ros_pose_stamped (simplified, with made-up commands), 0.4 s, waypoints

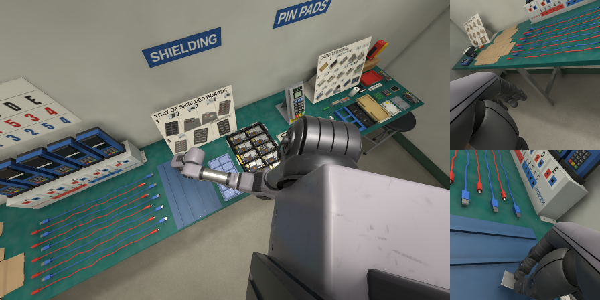R 468 -263 43, 0 0 -100, 100 4 0, 0, tips 14 40 125, 21 53 126, 5 44 65, -12 42 57, -28 40 52. L 299 359 194, 0 0 -100, -100 0 0, 96, tips 15 12 123, 26 -105 124, 5 -106 125, -16 -106 122, -40 -102 103. Base. Head -76 66. Camera 174 -58 900, 10 -40 -91, -97 -24 0
right_pose: {position: {x: 0.4682, y: -0.2628, z: 0.0432}, orientation: {x: -0.692, y: -0.722, z: 0.000, w: 0.001}}
right_gripper: {position: 0.0000}
right_thumb: {thumb_x: 0.0143, thumb_y: 0.0400, thumb_z: 0.1251}
right_index: {index_x: 0.0209, index_y: 0.0533, index_z: 0.1263}
right_middle: {middle_x: 0.0050, middle_y: 0.0441, middle_z: 0.0647}
right_ring: {ring_x: -0.0117, ring_y: 0.0419, ring_z: 0.0573}
right_little: {little_x: -0.0276, little_y: 0.0397, little_z: 0.0518}
left_pose: {position: {x: 0.2991, y: 0.3593, z: 0.1938}, orientation: {x: 0.707, y: -0.707, z: 0.000, w: 0.001}}
left_gripper: {position: 0.0960}
left_thumb: {thumb_x: 0.0150, thumb_y: 0.0120, thumb_z: 0.1231}
left_index: {index_x: 0.0259, index_y: -0.1055, index_z: 0.1244}
left_middle: {middle_x: 0.0050, middle_y: -0.1062, middle_z: 0.1253}
left_ring: {ring_x: -0.0161, ring_y: -0.1063, ring_z: 0.1217}
left_little: {little_x: -0.0397, little_y: -0.1020, little_z: 0.1032}
base: {forward: 0.0000, left: 0.0000, turn_left: 0.000}
head: {pan: -1.326, tilt: 1.148}

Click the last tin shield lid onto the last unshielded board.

right_pose: {position: {x: 0.3755, y: -0.3204, z: 0.0491}, orientation: {x: -0.510, y: -0.860, z: -0.002, w: 0.002}}
right_thumb: {thumb_x: 0.0157, thumb_y: 0.0494, thumb_z: 0.1222}
right_index: {index_x: 0.0199, index_y: 0.0450, index_z: 0.1232}
right_middle: {middle_x: 0.0050, middle_y: 0.0441, middle_z: 0.0652}
right_ring: {ring_x: -0.0114, ring_y: 0.0411, ring_z: 0.0580}
right_little: {little_x: -0.0274, little_y: 0.0398, little_z: 0.0516}
left_pose: {position: {x: 0.2993, y: 0.3595, z: 0.1939}, orientation: {x: 0.707, y: -0.707, z: 0.000, w: 0.000}}
base: {forward: -0.0001, left: 0.0002, turn_left: 0.000}
head: {pan: -1.325, tilt: 1.148}
